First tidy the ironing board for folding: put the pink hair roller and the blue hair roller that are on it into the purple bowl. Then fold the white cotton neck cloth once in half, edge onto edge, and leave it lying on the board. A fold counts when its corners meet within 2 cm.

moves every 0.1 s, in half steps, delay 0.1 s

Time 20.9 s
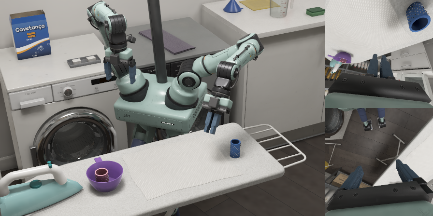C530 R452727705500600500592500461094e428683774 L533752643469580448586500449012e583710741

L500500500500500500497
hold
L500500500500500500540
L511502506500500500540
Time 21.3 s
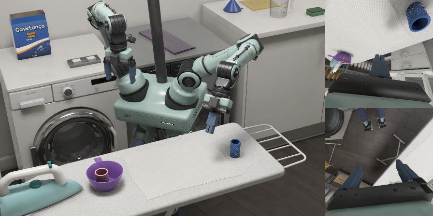C530 R452727705500600500592500461094e428683774 L533752643469580448586500449002e583710741

L528506513500502500540
L555514527500504500516
L583522540500508500500
L602528550500508500500
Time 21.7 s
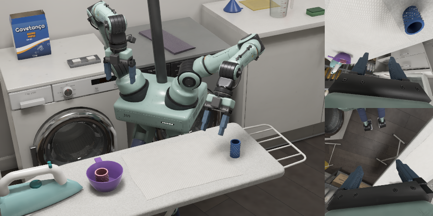C530 R452727705500600500592500461094e428683774 L537753645469580448585500448058e585712743

L612530555500510500500
L601528549500508500500
L578522539
L549514525500504500500
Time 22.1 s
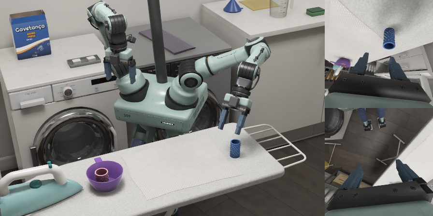C530 R452727705500600500592500461094e427683774 L554757653466580450583500444058e594720754

hold
L509502504
hold
hold
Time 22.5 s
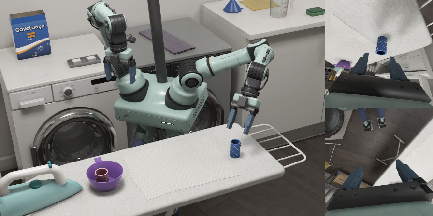C530 R452727705500600500592500461094e428683774 L560759656465580450582500442058e596723758

hold
L499512492
L497522485
L494538478
L492546474
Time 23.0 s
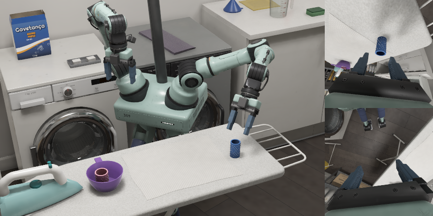C530 R452727705500600500592500461094e428683774 L560761655465580450582500442058e596724757

L491552476
L487550478e504524475
L489544482
L491536486
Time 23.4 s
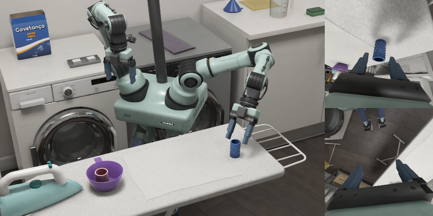C530 R452727705500600500592500461094e428683774 L559768651465580451582500442058e596726753

L494522491
hold
hold
L500500500
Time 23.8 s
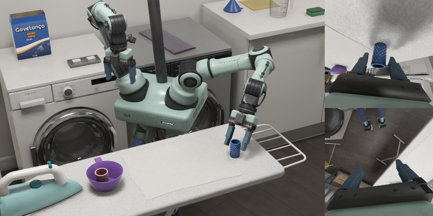C530 R452727705500600500592500461094e427682774 L558773649465580450582500442058e597729751

L500500500500500500496
hold
L500500500500500500496
L500500500500500500496
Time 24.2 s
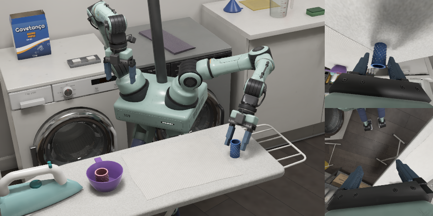C530 R452727705500600500592500461094e427682774 L558773649465580450582500442053e597729751

hold
L500500500500500500496
hold
L500500500500500500496
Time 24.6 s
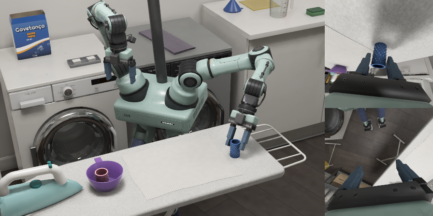C530 R452727705500600500592500461094e427682774 L558773649465580450582500442046e597729751

hold
L500500500500500500496
hold
L500500500500500500496
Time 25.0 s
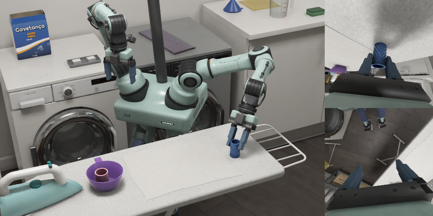C530 R452727705500600500592500461094e427682774 L558773649465580450582500442038e597729751

hold
L500500500500500500496
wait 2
L502484504
L504462505
L506430509
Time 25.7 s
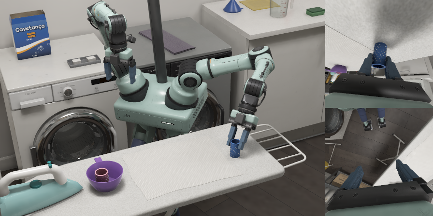C530 R452727705500600500592500461094e427682774 L558772649465580450582500442037e597729751

L502406511
L475400503
L440410492500498500500
L407440477500496500500
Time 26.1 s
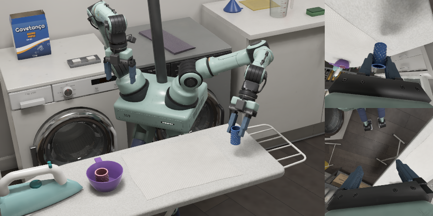C530 R452727705500600500592500461094e427682774 L557758651465580450582500442037e595723752

L385468466e456454449
L375490460500496500500
L372500460499496502500
L372502460500494500500
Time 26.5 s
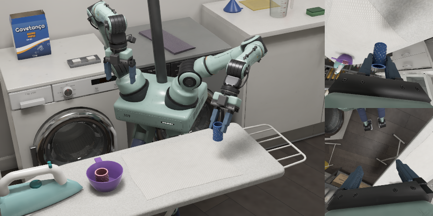C530 R452727705500600500592500461094e427682774 L538752645467580450583500444037e588714745

L372500460
L370500459500496500500
L373498459499496502500
L373500459499496502500e419482431
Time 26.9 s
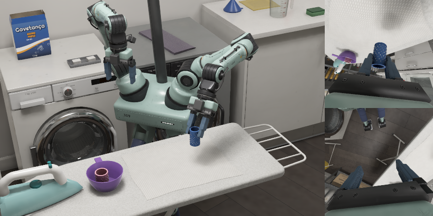C530 R452727705500600500592500461094e427682774 L517752639468580449585500447037e576707734

L373498459499494502500e418494430
L372500460e417506427
L372498460498496499500e414514425
L373498459498496499500
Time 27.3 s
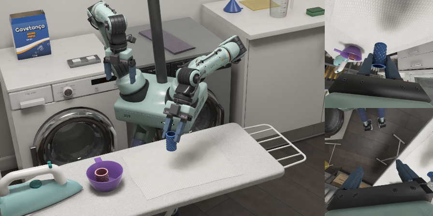C530 R452727705500600500592500461094e428683774 L496752632469580448586500449037e562705723

L371500458500496500500
L371502458500494500500
L370502459
L370502459500494500500
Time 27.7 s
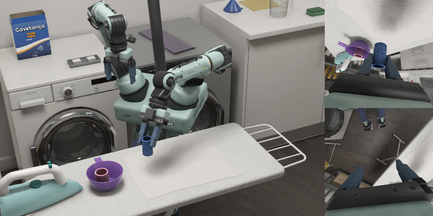C530 R452727705500600500592500461094e428683774 L475752625470580448587500451037e547709710

L372502460
L376502461499496502500
L387500464497496500500
L406500471
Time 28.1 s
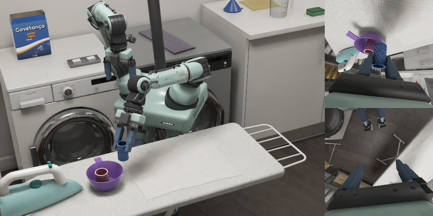C530 R452727705500600500592500461094e428683774 L454752618472580447588500453037e526716701

L432500481
L461502488500498500500
hold
hold
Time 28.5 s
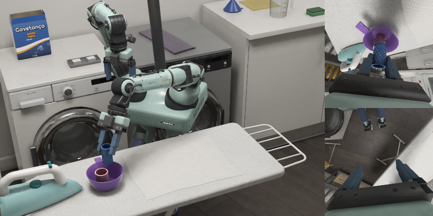C530 R452727705500600500592500461094e428683774 L443752615473580446589500455037e510722700

hold
hold
L500514500
L499530502e514514491
L499554502
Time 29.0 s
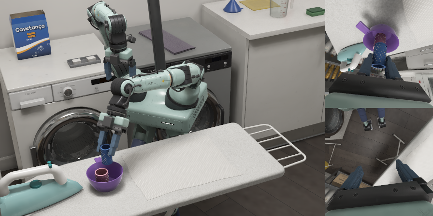C530 R452727705500600500592500461094e428683774 L442753615473580446589500455037e509722700

L499570502
L499572502
L500578500
L497558498
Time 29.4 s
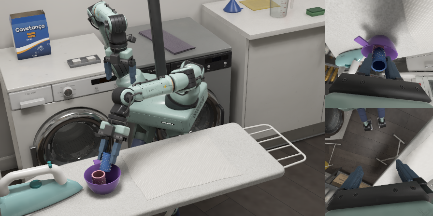C530 R452727705500600500592500461094e428683774 L442764616473579446589500455037e513725698

L500540500
L502524501
L502512501500500500510
L500504500500500500509
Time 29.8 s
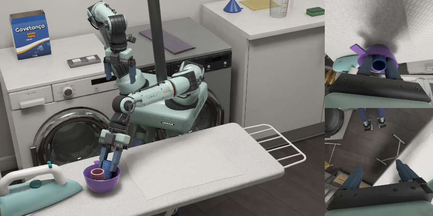C530 R452727705500600500592500461094e428683774 L442770616473580446589500455037e514728697

L500502500
hold
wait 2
R508504496500494500500 L502488501
R516510495498488499486 L502474504
